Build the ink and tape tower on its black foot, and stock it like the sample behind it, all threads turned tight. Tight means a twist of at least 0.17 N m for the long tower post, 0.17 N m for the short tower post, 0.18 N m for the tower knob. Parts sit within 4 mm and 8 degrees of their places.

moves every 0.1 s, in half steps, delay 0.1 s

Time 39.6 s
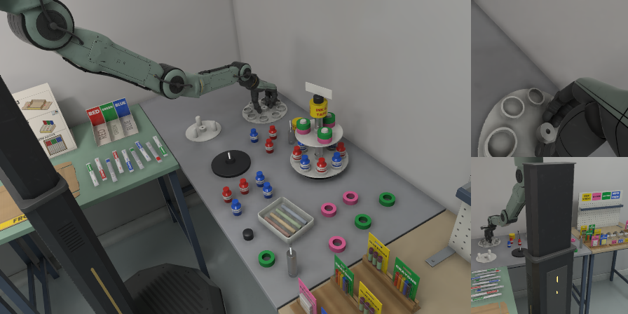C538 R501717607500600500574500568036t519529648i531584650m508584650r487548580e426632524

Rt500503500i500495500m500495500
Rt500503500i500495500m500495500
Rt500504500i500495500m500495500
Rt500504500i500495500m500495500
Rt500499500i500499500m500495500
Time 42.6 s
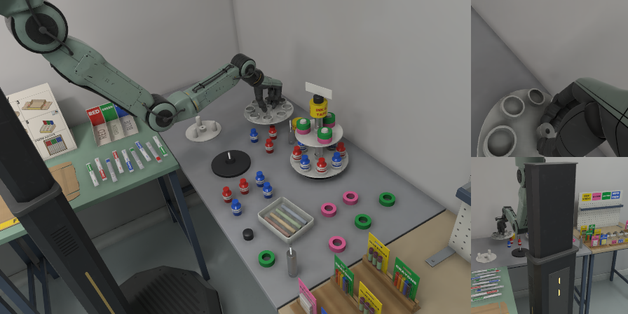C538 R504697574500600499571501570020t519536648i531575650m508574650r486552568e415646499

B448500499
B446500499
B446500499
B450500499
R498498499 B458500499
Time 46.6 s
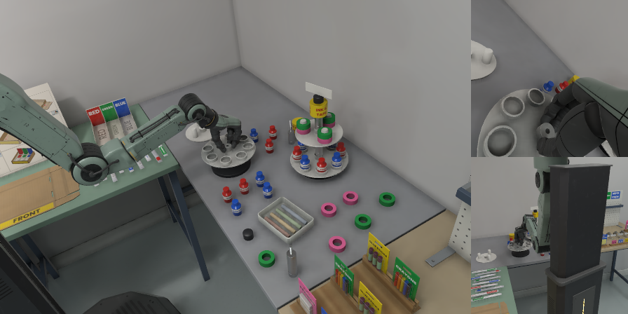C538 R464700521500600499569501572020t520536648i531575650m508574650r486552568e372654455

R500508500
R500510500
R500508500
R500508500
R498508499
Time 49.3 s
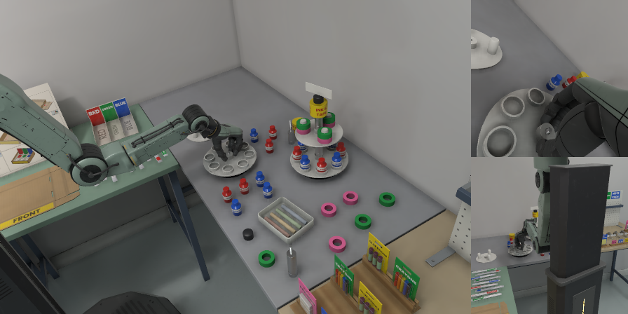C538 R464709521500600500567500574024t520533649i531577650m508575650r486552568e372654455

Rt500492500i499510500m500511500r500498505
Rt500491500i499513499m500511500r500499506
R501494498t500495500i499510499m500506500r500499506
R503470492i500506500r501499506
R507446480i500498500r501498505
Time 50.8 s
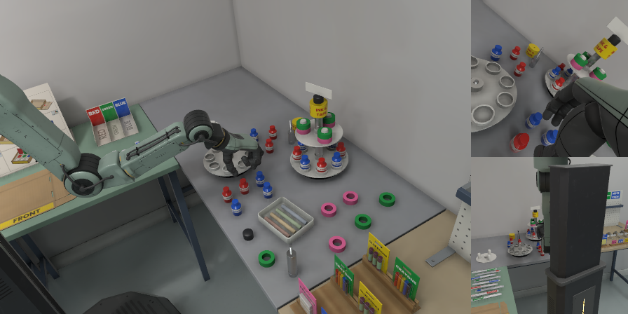C538 R480692476500600500586500552044t519525648i531587650m508588650r487548580e374655443

R539490398498520499500
R538490399500520500500
R536490398499520502500
R536490398497520500500
R536490398498522499500
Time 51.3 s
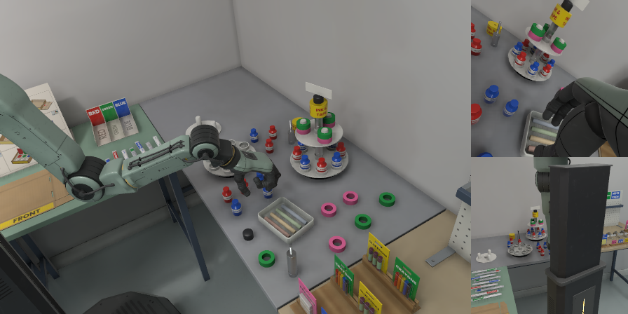C538 R490689448499600501594500534044t519525648i531587650m508588650r487548580e380652436

R536490398498522499500
R536492398498520499500
R536492398498520499500
R536494398498520499500
R537494401498520499500
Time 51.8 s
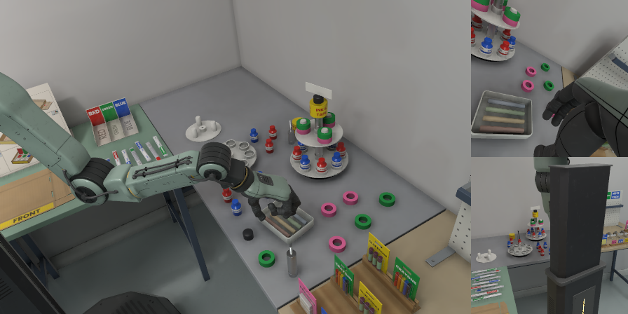C538 R500687420500600500599500515044t519525648i531587650m508588650r487548580e389648427

R532496410498518499500
R525500427498516499500
R513502458
hold
hold
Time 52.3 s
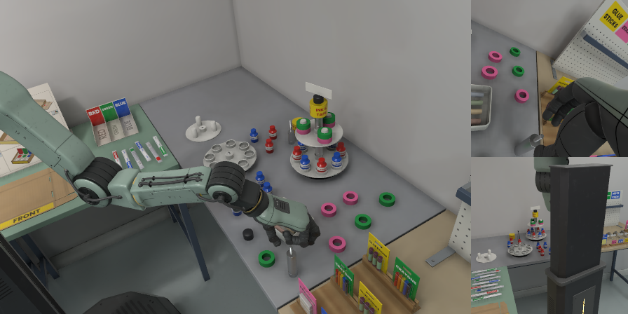C538 R508687398500600500600500500044t519525648i531587650m508588650r487548580e397642419

hold
hold
hold
R501522498t500499500
R503544500t500504500i499497500m500498500r500500499
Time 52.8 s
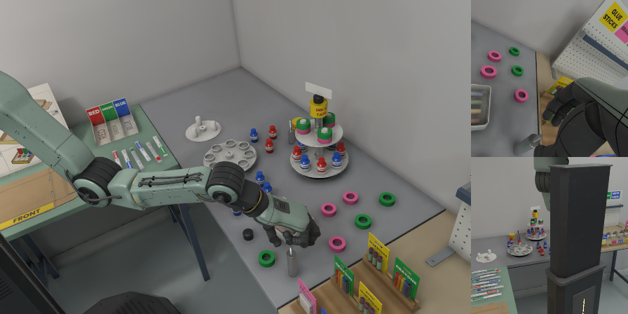C538 R508687398500600500600500500044t519525648i531587650m508588650r487548580e396642419

R502548501t500501500i500498500m500499500r500501500
R500542500t500502500i500498500m500499500r500501500
R498536499t501508499i500496499m500496499r500500498
R498530499t500501500i500499500m500499500r500499500
R499516502t500498500i500502500
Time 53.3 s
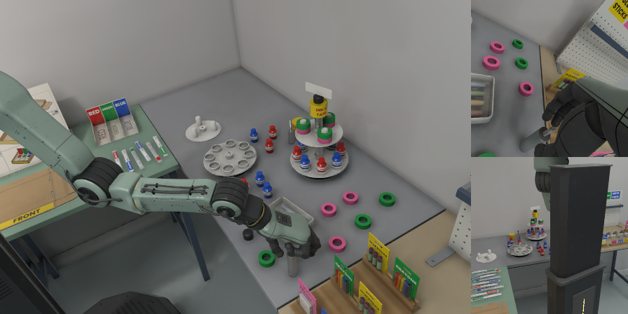C538 R508698398500600500600500500037t520528648i531584650m508585649r487549579e396642419

hold
hold
hold
Rt500501500i500499500m500499500
Rt500504500i500496500m500496500
Ri500496500
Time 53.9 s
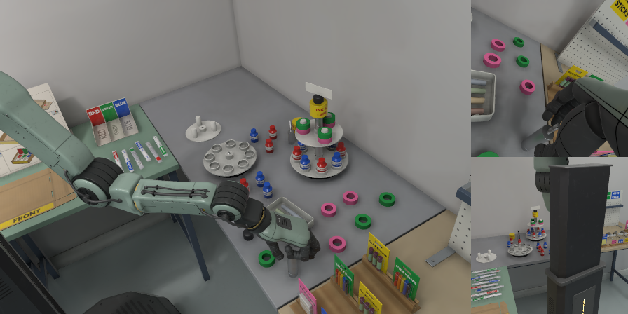C538 R508700398500600500600500500039t520527648i531585650m508585649r487548579e396642420

R500500500t500503500i500496500m500496500
Rt500503500i500496500m500496500
Ri500496500m500496500
Rt500503500i500496500m500496500
Rt500503500i500495500m500496500
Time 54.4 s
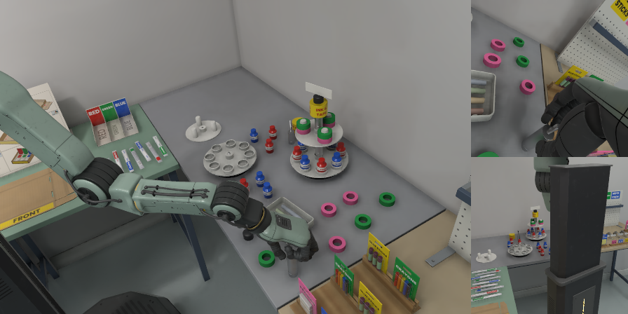C538 R508700398500600500600500500027t520532648i531578650m508578649r487548579e396642420

Rt500503500i500495500m500496500
Rt500503500i500495500m500496500
Rt499503500i500495500m500496500
Rt499499500i500499500m500496500
Rt500504499i499498499m500499499
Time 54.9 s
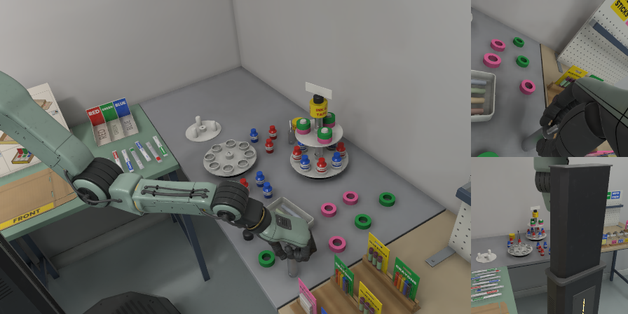C538 R508700398500600500600500500019t519534649i531572650m508572650r487548579e396642420

Rt502515496i499494497m500495497r500501498
Rt502520494i499491497m499493496r500500496
Rt502518495
R500494500r500500497
R499468504i498491497m500493497r500500497
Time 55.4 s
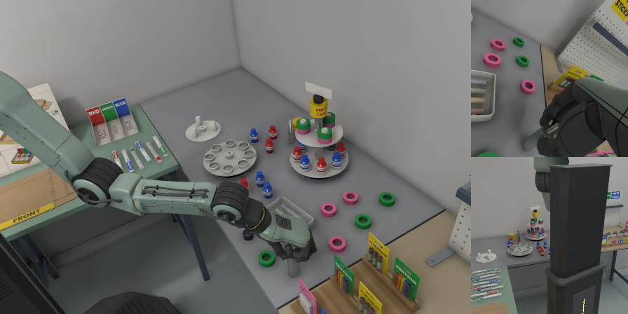C538 R508700398500600500600500500016t520537648i531572650m507571649r487548576e396642420

R496442512500498500500t502517495i498490497m500492497r500500497
R489442532500486500500t502519494i498489496r500501497
R481458550500474500500t502521493i497488496m500490496r500501497
R479472561502466501500t503524492i497487495m500489495r500501497
R477480563500464503500r500501497
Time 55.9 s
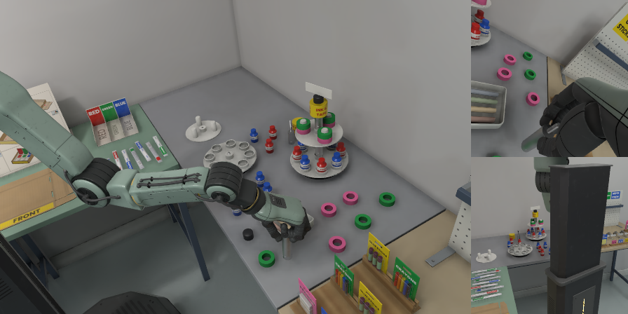C538 R505689406501600499599500513015t520537648i531572650m508571649r487549571e394644421

R479484564502464501500
R478488565502464501500r500502498
R475490566500464500500
R475492566500464500500
R477494567502464501500
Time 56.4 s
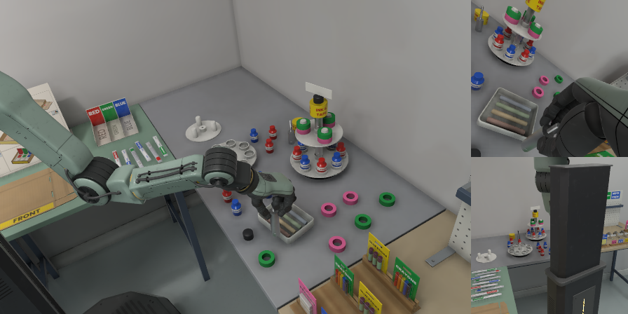C538 R499685424501600499589500546015t520537648i531572650m508571649r487552567e392645425

R478496565502464501500
R478498565502464501500
R478500565502464501500
R476502564502466501500
R476504564502466501500
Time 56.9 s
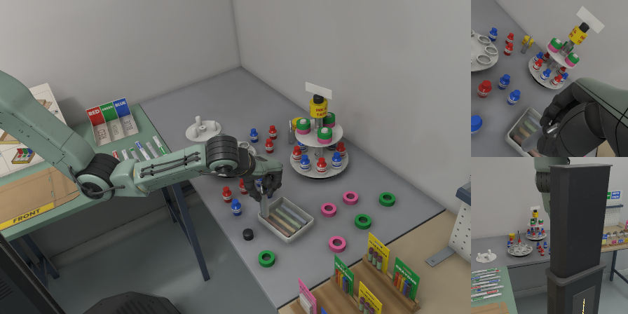C538 R492685444500600499566500575015t520537648i531572650m508571649r487552567e393646430

R476508564502464501500
R479514564502464501500
R483526552500466500500
R486532540500470500500
R491524523502482501500
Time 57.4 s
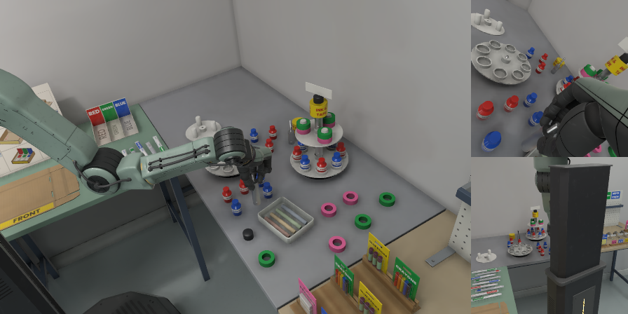C538 R487690458500600499541501591015t520537648i531572650m508571649r487552567e394645434

hold
hold
hold
hold
hold
R500494500
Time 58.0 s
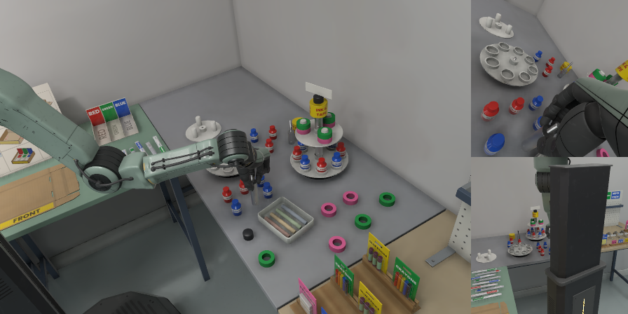C538 R486692460500600500536500593015t520537648i531572650m508571649r487552567e395644434

R498480499e500482500
R498466499e500464500
R500460500e500458500
R499466502e500466500
R500480500e500480500
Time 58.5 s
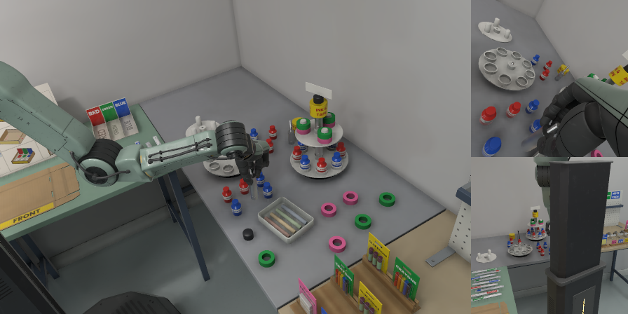C538 R486684460500600500537500593015t520537648i531572650m508571649r487552567e395638434

R500494500e500492500
hold
hold
R498494503500498500500
R493478517500492500500
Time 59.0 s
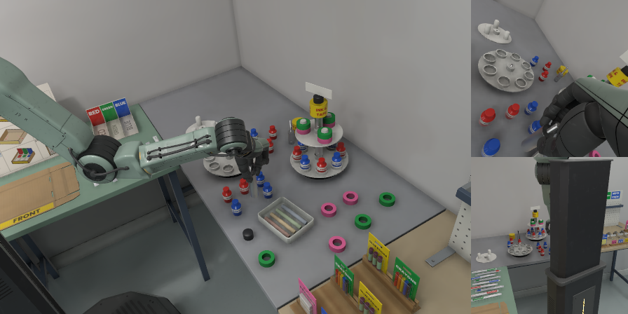C538 R486683460500600500536500593015t520537648i531572650m508571649r487552567e395636434

R487464535500484500500
R483468552500474500500
R479480561500466500500
R476488564500464500500
R475492566500464500500
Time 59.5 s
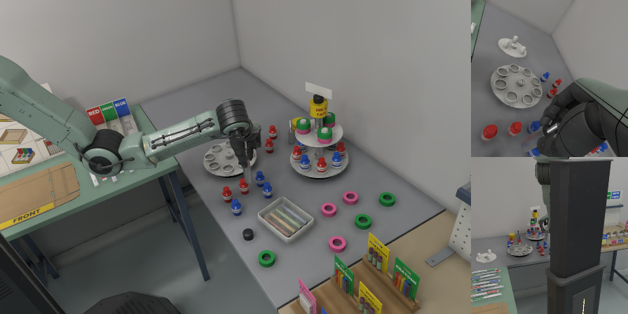C538 R481676473500600499512500599015t520537648i531572650m508571649r487552567e398634440

R477494567502462501500
R478496565502462501500
R476498564500464500500
R475500566500464500500
R475502566502464501500
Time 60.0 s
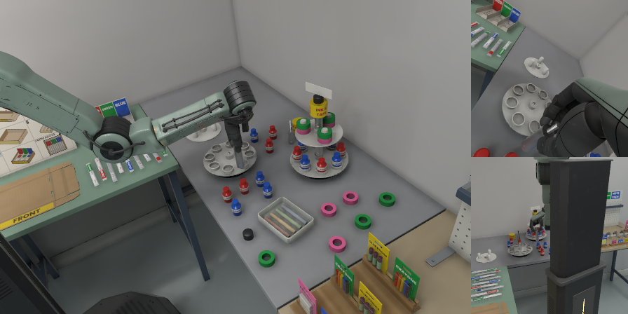C538 R475676492500600499476501597015t520537648i531572650m508571649r487552567e403629449

R478502565502464501500
R476502564500462500500
R476502564500462500500
R476504564502464501500
R476506564502464501500
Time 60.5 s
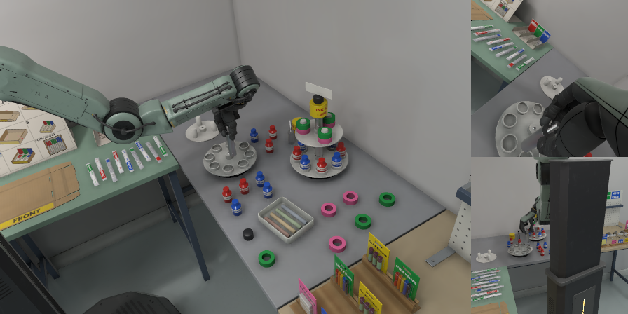C538 R468677510500600500444500583015t520537648i531572650m508571649r487552567e409622460

R477508563500464500500
R479510556500468500500
R488506533500480500500
R497500510
hold
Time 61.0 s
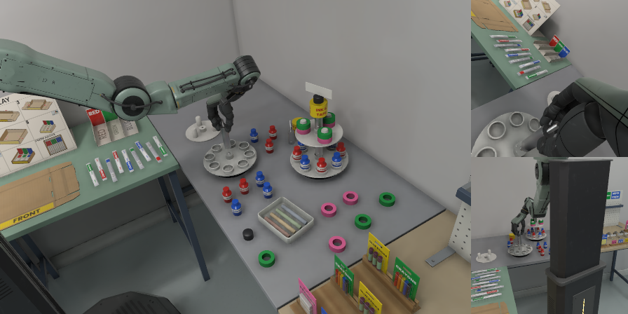C538 R464679521500600499426500567015t520537648i531572650m508571649r487552567e412614470

R500496497
hold
hold
hold
R499500502
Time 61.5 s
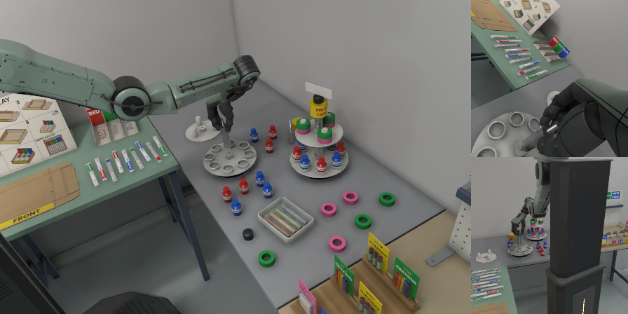C538 R464679521500600500426500568015t520537648i531572650m508571649r487552567e412614470

R498502503
R499504504
R500506503
R500508500
R500508500
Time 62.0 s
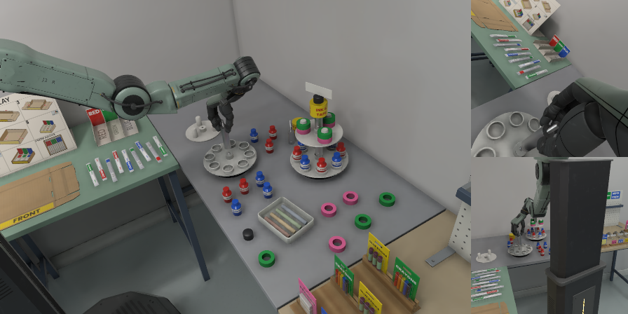C538 R464681522500600500426500568015t520537648i531572650m508571649r487552567e413614470

R500508500
R500508500
R500510500
R500510500
R500508500
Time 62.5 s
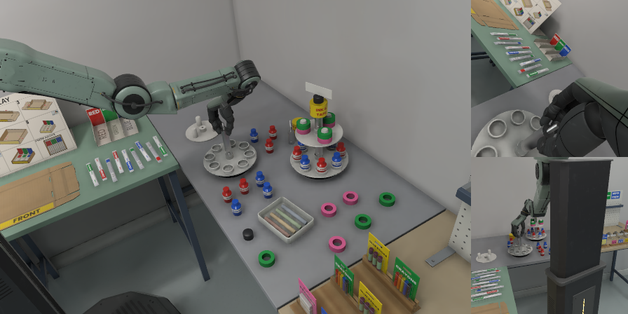C538 R464683522500600500426500568015t520537648i531572650m508571649r487552567e413613470

R500508500
R498508499
R498510499
R500510500
R500508500
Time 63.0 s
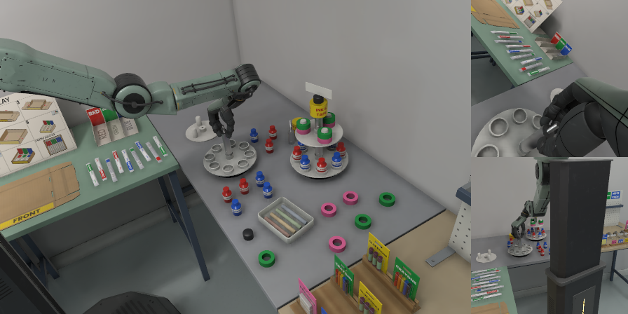C538 R464686521500600500426500568015t520537648i531571650m508571649r487552567e413613470

Rt504525492m499491496
hold
hold
R499506502500522500500t503521493i498490496m499492497
R499506502500544500500t503518494i498491497m500494497
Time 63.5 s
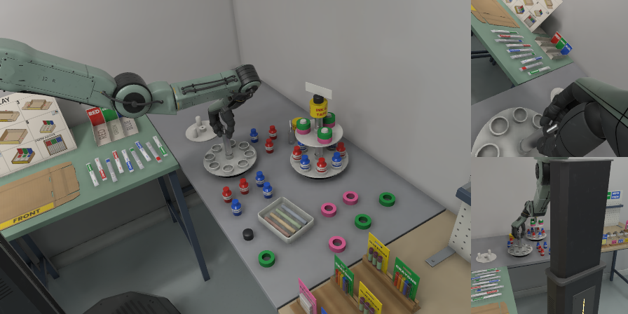C538 R464686521500600500428500569015t520537648i531572650m508570649r487552567e414612470

R497504500500554500500t502515496i499492498m500496499
R499504502500562500500t502514496
R499506502500570500500t502513497
R497506500500574500500i498493498
R497506500500578500500i498494498m500497499
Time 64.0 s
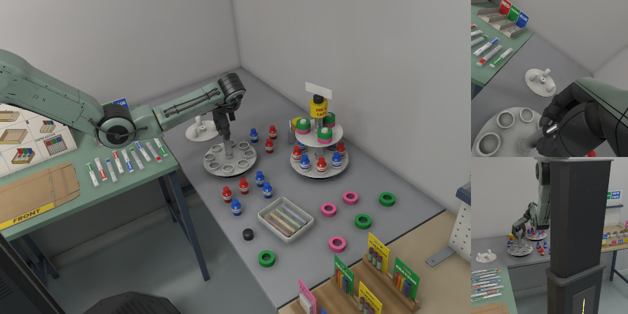C538 R464686521500600500477500597016t520536648i531571650m508571649r487552567e399629462

R498506503500578500500t502513497
R498506503500576500500
R496506502501572498500t502513497
R496506502501568498500
R498506503500566500500
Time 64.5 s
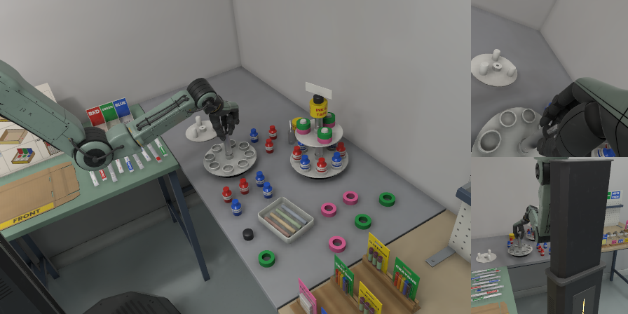C538 R464686521500600500545500589016t519536649i531571650m508571649r487552567e380642456

R498506503500564500500
R498506503498564499500
R498506503498562499500
R498506503500562500500t504512496i499495498
R498508503500562500500
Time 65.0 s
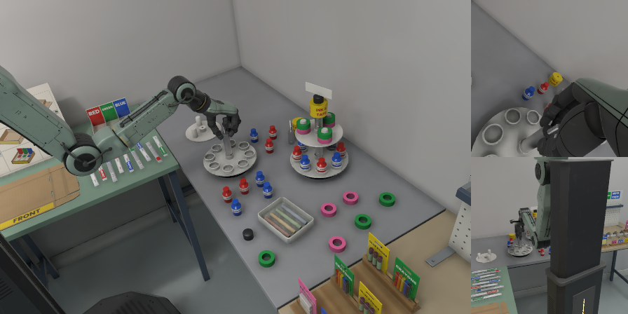C538 R464686521500600500590500543016t518536648i531571650m508571649r487552567e369646457

R498508503498564499500
R498506503497564500500
R498506503499566502500
R498506503500570500500
R498506503500572500500t504512498
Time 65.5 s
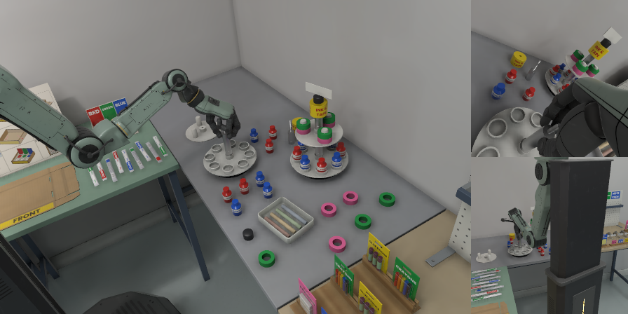C538 R464686521500600501599500489016t519536648i531572649m508571649r487552567e370644463

R499506504499576502500
R499506504497580500500
R499506504497580500500
R499506504499580502500
R499506504499576502500
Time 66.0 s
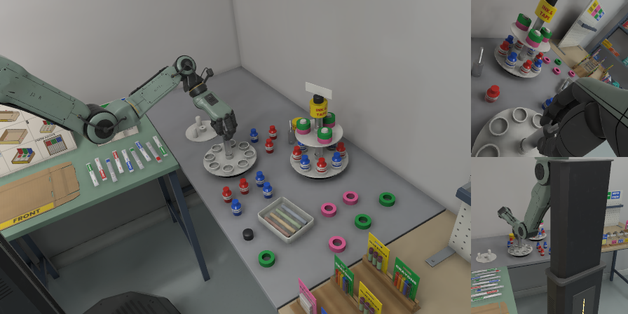C538 R464686521501600500567500426016t519537648i531572650m508572650r487552567e379635478

R499506504499568502500
R500506503499564502500
R500506503499556502500
R500504503499544502500
R499500502502526501500
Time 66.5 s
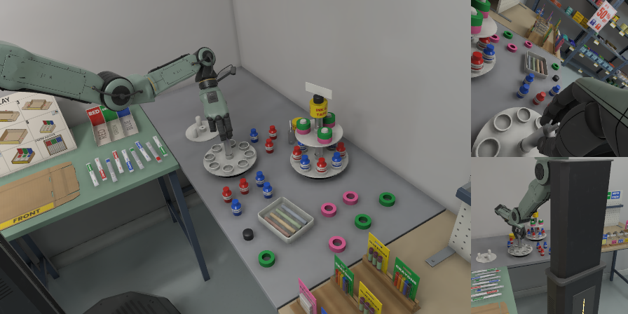C538 R464687521500600499511499401016t520538648i531573650m508572650r487552567e396615493

R499496502t504510497i498492498m500494497
R499494502
hold
R500496503
hold
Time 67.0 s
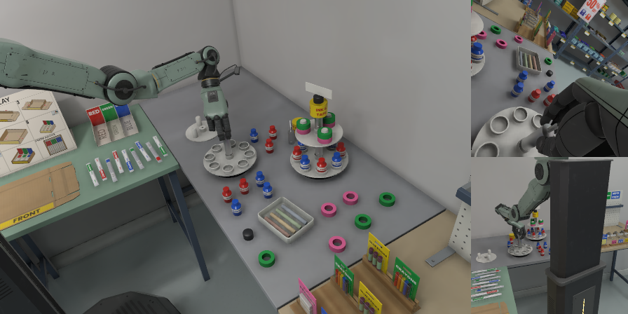C538 R464686521500600500507500400016t521537648i531573650m508572649r487552567e396615493

R500496503500500500500t501508498i499492498m500496499
R500500503t500503499i500497499m500498499
R500502503500498500500t500499500i500501500m500500499
Rm500501500
R502502501500494500500t500499500i499501500m500501500
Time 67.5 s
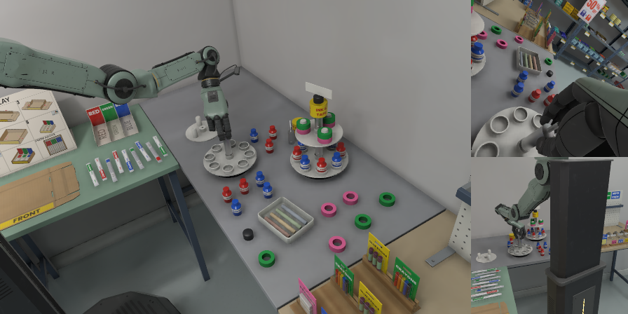C538 R464686521500600500508500400019t521536648i531575650m508573649r487552567e397614493

R502502501500478500500t500499500m500501500
R500502500500458500500t500498500i500502500m500502500
R500502500500444500500t500498500i500503500m500502500
R500502500501436498500t500499500
R500502500501432498500i500501500m500501499
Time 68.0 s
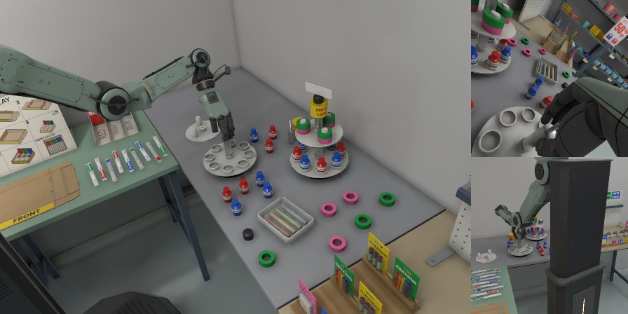C538 R464687522499600500541500409024t521534648i531578650m508577650r487552567e389624488

R498502499500426500500
R500500500500420500500i500499500
R498500499501418498500
R498500499501422498500
R498502499501426498500m500499501
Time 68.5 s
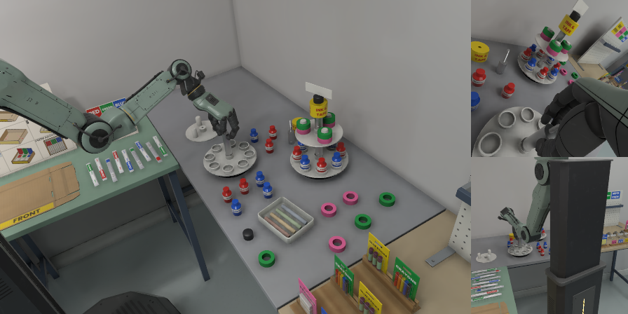C538 R464687522500600499594500466024t521534648i531578650m508577649r487552567e373641469

R500502500503428500500i500502500m500501501r500499503
R501502498502430501500
R501502498502434501500
R500502500503436500500t499500501r500499505
R500502500502438501500i500499500r500499506
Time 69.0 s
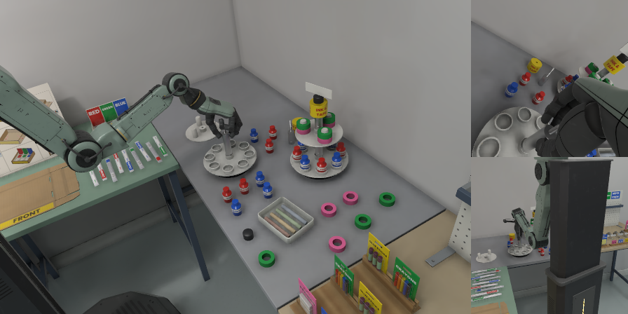C538 R464687521500600499597500525026t521534648i531579651m508578650r487551570e369645460

R500500500502438501500t499500500r500499506
R500500500502438501500r500499505
R501502498502440501500
R503500500502438501500r500499502
R500500500502436501500
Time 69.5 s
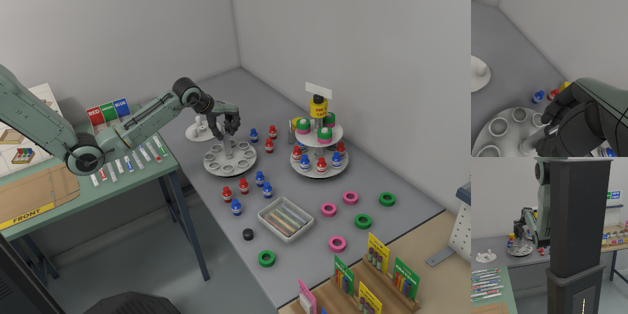C538 R464687521500600500567500574026t520534649i531579650m508578650r487549579e372645456

R500502500502436501500t499500500
R500502500500434503500
R503500500499430502500
R502500501499426502500
R500500500500422503500
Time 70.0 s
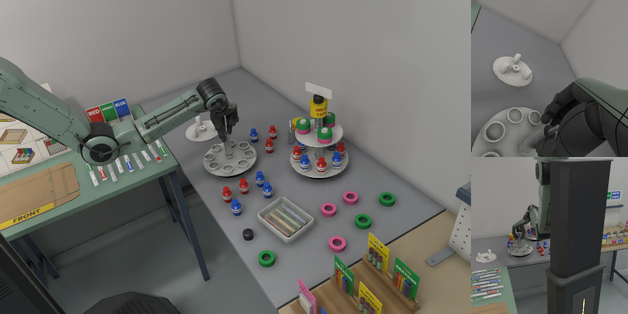C538 R464687521501600499509500600026t520533649i531579650m508578650r487548579e385639457

R500500500500422503500
R500500500500430503500
R500498500499438502500
R500498500499442502500
R499500502499448502500
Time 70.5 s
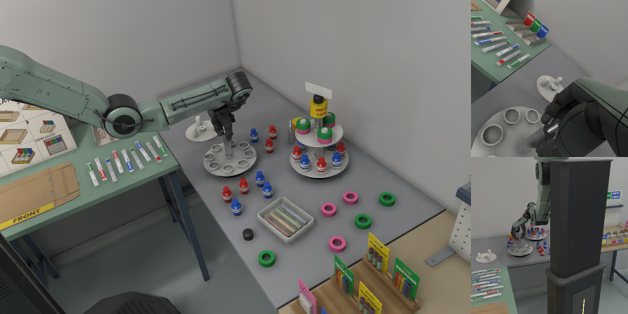C538 R464687521501600500446500584026t519533649i531579650m508578650r487548579e405624465

R497500500500460500500
R498498499500478500500
hold
Rt500501500
hold
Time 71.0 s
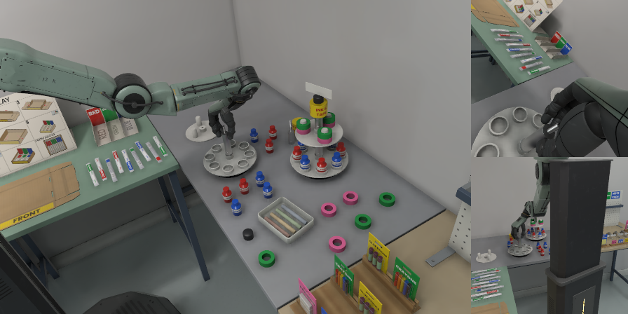C538 R464687521500600500427500568026t519533649i531579650m508578650r487548579e413613470

Rt500502500i500497500m500498500
Rt500501500i500493500m500495500
Rm500495500
Ri500493500m500495500
R500500500500502500500i500498499m500495500
Rm500495500
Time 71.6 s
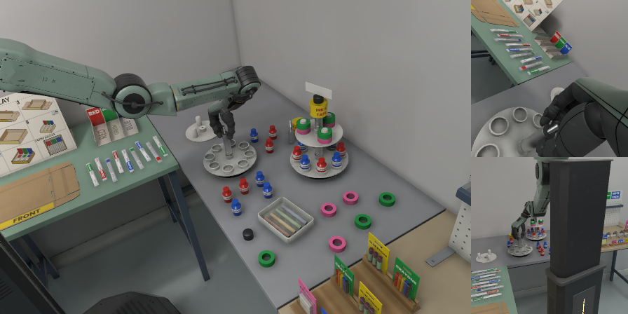C538 R464687521500600500427500568020t519534649i531572651m508573650r487548579e413613470

R500500500500504500500t500502500i500497499m500499500
R500500500500522500500t501507499i499494499m500498499
R500500500500542500500t501511497i499493498m500497497r500500497
R500502500500552500500t501513497i499493498m500495497r500500496
R500500500500560500500t502513497i499492498
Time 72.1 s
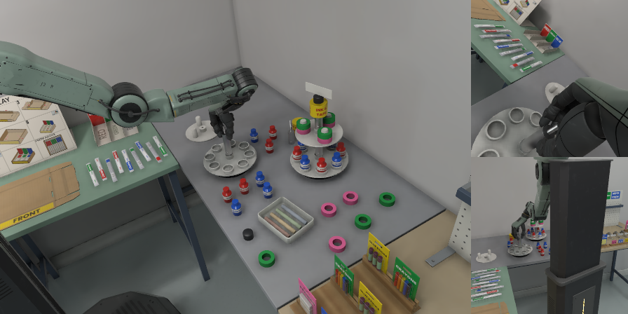C538 R464687522500600500439500580017t518534649i531570650m508570650r487548579e409620467

R500500500500566500500t503514497m500494498r500500497
R498502499500570500500r500500497
R498502499500576500500t504514496r500500497
R497502500501578498500r500501497
R497502500500574497500i498492497r500501497
